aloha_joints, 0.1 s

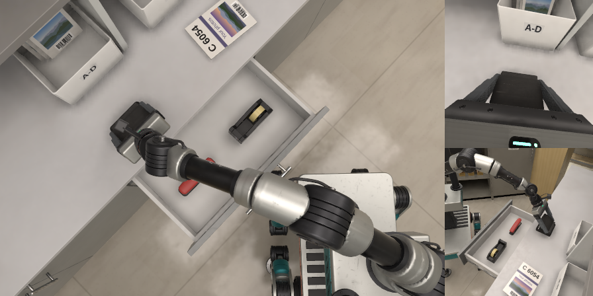R joints -62 55 7 61 -36 30 -136, 416 712 941, 45 46 -77, 72 -70 0, 107. Torso joints 163. Camera 215 457 1917, 12 0 -99, -2 -100 0
[-1.075, 0.966, 0.120, 1.056, -0.625, 0.524, -2.378, 0.83, 0.163]

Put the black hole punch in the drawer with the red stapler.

[-1.060, 0.892, 0.133, 1.117, -0.621, 0.535, -2.389, 0.76, 0.163]
